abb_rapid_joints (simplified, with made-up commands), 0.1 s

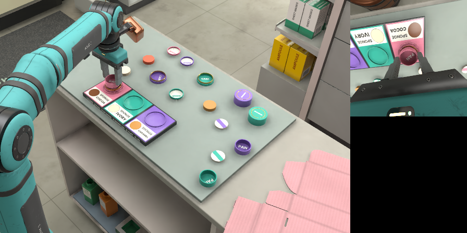R joints -24 -3 106 0 77 24, 575 232 72, 0 -1 -100, 0 100 -1, 46. Base. Camera -144 -603 1014, 55 44 -72, 64 -77 2
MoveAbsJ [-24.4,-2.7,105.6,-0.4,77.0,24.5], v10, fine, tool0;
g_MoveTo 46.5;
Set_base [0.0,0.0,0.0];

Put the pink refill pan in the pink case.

MoveAbsJ [-24.4,-2.5,106.2,-0.4,76.2,24.5], v30, fine, tool0;
g_MoveTo 41.5;
Set_base [-0.2,-0.1,0.0];
